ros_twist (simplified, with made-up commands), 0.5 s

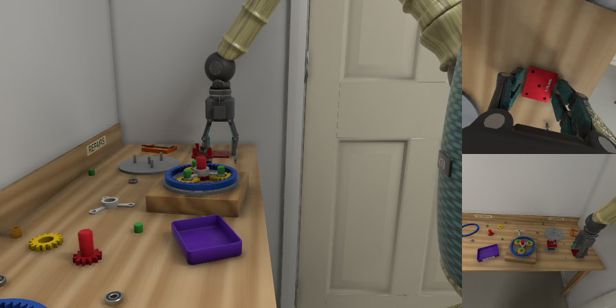R 669 -443 21, 0 0 -100, -98 -19 0, 64. Camera 392 642 295, 21 -94 -25, -98 -22 0

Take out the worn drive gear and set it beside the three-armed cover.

twist: {linear: {x: 0.000, y: 0.001, z: 0.028}, angular: {x: 0.00, y: 0.00, z: 0.00}}
gripper: {position: 0.064}
